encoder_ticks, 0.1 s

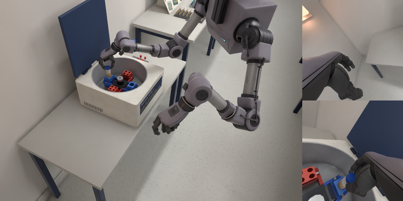R joints 26 -1 84 -10 -73 15, 622 -285 224, 1 1 -100, 97 -25 1, 24, tips 15 25 124, 22 64 126, 5 64 125, -12 43 56, -28 40 51. L joints 19 40 122 38 -98 20, 504 400 401, 0 1 -100, -100 0 0, 62, tips 15 -8 125, 24 -85 125, 5 -85 126, -11 -40 66, -27 -38 59. Torso joints 527. Base. Camera 785 957 1183, -25 -66 -71, -95 31 4
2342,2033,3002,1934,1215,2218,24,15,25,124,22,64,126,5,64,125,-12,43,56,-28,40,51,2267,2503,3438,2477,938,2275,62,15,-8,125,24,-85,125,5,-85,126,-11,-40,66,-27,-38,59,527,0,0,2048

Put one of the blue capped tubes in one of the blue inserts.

2334,2033,2979,1932,1245,2223,10,16,37,121,21,57,123,5,59,123,-12,42,56,-28,40,51,2267,2502,3438,2477,938,2275,62,15,-8,125,24,-85,125,5,-85,126,-12,-40,66,-27,-38,59,527,0,0,2048
